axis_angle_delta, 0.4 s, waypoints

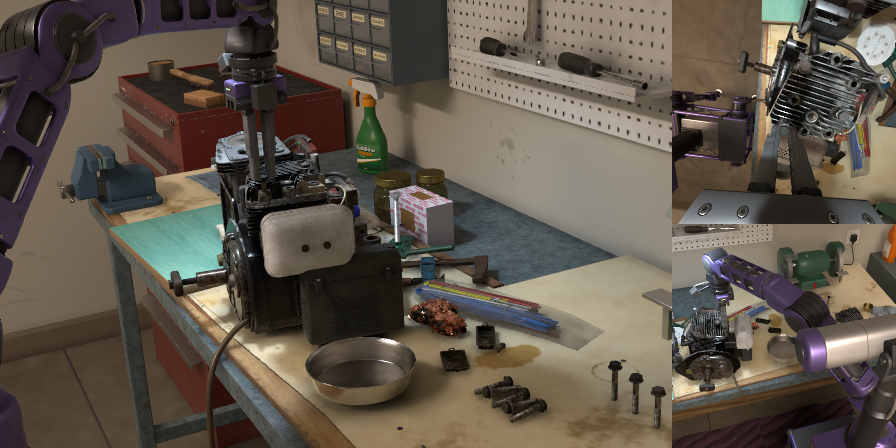R 504 359 259, -1 -1 -100, 100 5 -1, 12. Camera 34 -1009 663, 37 87 -32, 91 -41 -7

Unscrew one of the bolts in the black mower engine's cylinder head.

position: 0.0 0.0 -0.1; rotation: 0.02 0.01 1.00 54.6; gripper: 0.0
